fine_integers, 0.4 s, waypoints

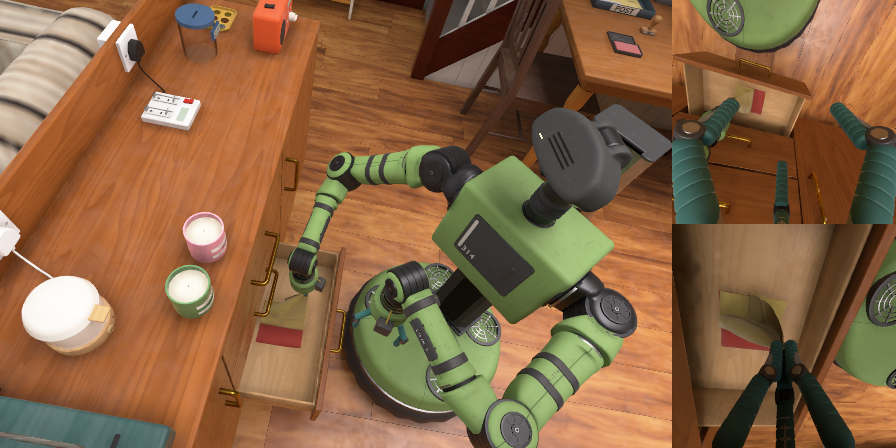R 352 -301 191, -12 0 -99, -99 0 12, 4. L 346 -48 490, 0 0 -100, 0 100 0, 102. Camera 713 75 1383, -41 -37 -83, -79 59 13
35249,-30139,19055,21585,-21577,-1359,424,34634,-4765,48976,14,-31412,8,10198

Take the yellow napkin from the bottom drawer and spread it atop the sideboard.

35961,-28417,31341,25492,-18908,1768,415,35327,-5233,47531,1627,-30655,4995,8378
